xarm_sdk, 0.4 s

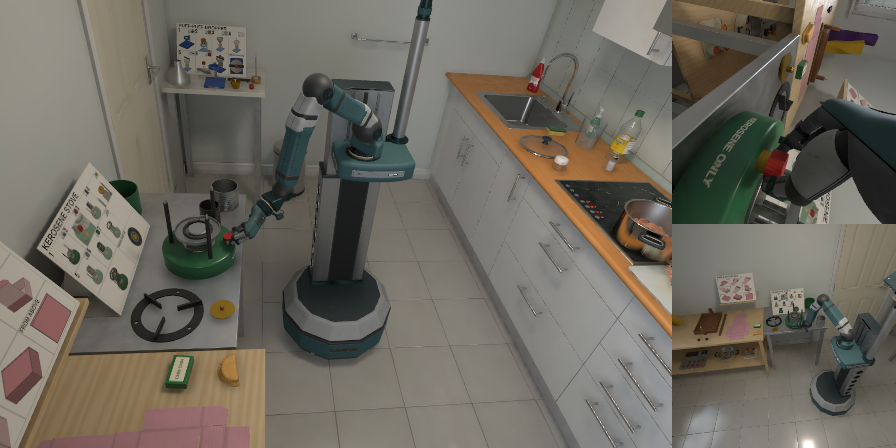R 389 -502 85, -9 -84 -54, 99 -11 0, 16, tips 14 25 124, 17 68 125, 7 44 69. Base. Camera 1567 -424 1070, -77 18 -61, 15 98 10
arm.set_servo_cartesian([388.8, -502.0, 85.0, 179.8, 57.5, 83.7])
arm.set_gripper_position(142)
arm.move_thumb(13.6, 24.5, 124.2)
arm.move_index(16.7, 67.5, 125.3)
arm.move_middle(6.6, 43.7, 69.4)
base.move(0.0, 0.0, 0.0)

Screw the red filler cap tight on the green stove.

arm.set_servo_cartesian([388.1, -505.8, 88.2, 179.4, 30.5, 67.8])
arm.set_gripper_position(9)
arm.move_thumb(19.9, 58.5, 111.2)
arm.move_index(20.6, 34.7, 111.4)
arm.move_middle(6.6, 43.7, 64.8)
base.move(-0.1, 0.0, 0.0)
